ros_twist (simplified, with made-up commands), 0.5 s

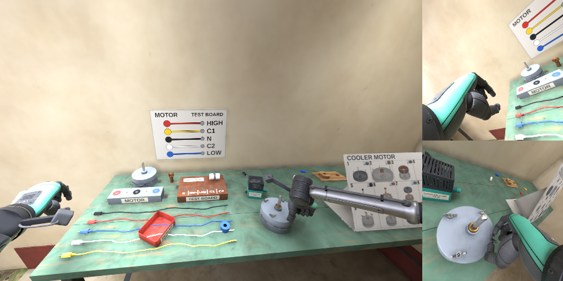R 535 -364 885, 1 3 -100, 61 -79 -2, 11, tips 18 29 106, 18 65 108, 7 44 71, -10 41 61, -22 40 56. L 516 378 1030, 55 14 -82, -79 -21 -57, 9, tips 15 -29 125, 15 -63 125, 6 -44 74, -10 -40 66, -21 -39 60. Base. Camera 136 -9 1368, 93 -9 -37, -9 -100 1

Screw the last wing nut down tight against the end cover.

right_twist: {linear: {x: 0.000, y: 0.000, z: 0.012}, angular: {x: 0.00, y: 0.00, z: 0.00}}
right_gripper: {position: 0.011}
right_thumb: {thumb_x: 0.000, thumb_y: 0.000, thumb_z: 0.000}
right_index: {index_x: 0.000, index_y: 0.000, index_z: 0.000}
right_middle: {middle_x: 0.000, middle_y: 0.001, middle_z: 0.002}
right_ring: {ring_x: 0.000, ring_y: 0.000, ring_z: 0.007}
right_little: {little_x: 0.001, little_y: -0.001, little_z: 0.005}
left_twist: {linear: {x: 0.000, y: 0.000, z: 0.000}, angular: {x: 0.00, y: 0.00, z: 0.00}}
left_gripper: {position: 0.009}
left_thumb: {thumb_x: 0.000, thumb_y: 0.000, thumb_z: 0.000}
left_index: {index_x: 0.000, index_y: 0.000, index_z: 0.000}
left_middle: {middle_x: 0.000, middle_y: 0.000, middle_z: 0.000}
left_ring: {ring_x: 0.000, ring_y: 0.000, ring_z: 0.000}
left_little: {little_x: 0.000, little_y: 0.000, little_z: 0.000}
cmd_vel: {linear: {x: 0.000, y: 0.000}, angular: {z: 0.000}}
